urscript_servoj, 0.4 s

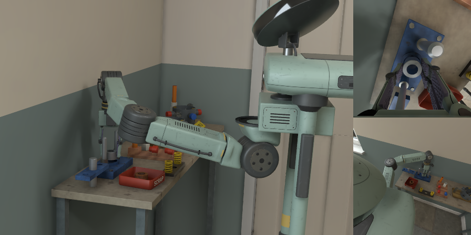R joints -18 103 80 86 77 100 5, 719 -248 70, 0 0 -100, -97 -25 0, 42. Torso joints 557. Base. Camera 269 1690 600, 11 -97 -20, -99 -12 4
servoj([-0.3088, 1.8029, 1.4016, 1.4962, 1.3434, 1.7508, 0.0919])
rq_move(165)
set_torso([0.557])
set_base([0.000, 0.000, 0.0000])

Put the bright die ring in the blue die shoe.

servoj([-0.3104, 1.7999, 1.4044, 1.5015, 1.3466, 1.7465, 0.0885])
rq_move(185)
set_base([0.000, 0.000, 0.0002])
